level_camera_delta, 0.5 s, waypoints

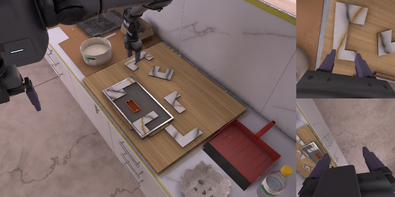R -335 490 384, 0 100 0, -92 0 -40, 94. L -82 898 1088, 0 100 0, 70 0 -72, 54. Base. Camera 975, 0 76 66, 100 0 0

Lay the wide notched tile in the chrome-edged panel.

R500500500 L512517546500496500500 B500500500
